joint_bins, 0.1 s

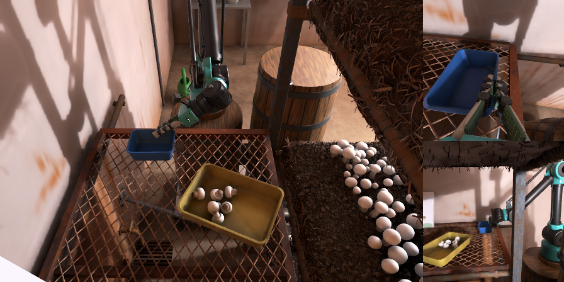R joints -96 4 132 -56 90 -80, 373 408 979, 83 10 -55, 2 -99 -15, 2. Camera 180 1212 1714, 0 -72 -70, -100 -1 0

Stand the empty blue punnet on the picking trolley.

128 128 128 128 128 128 35
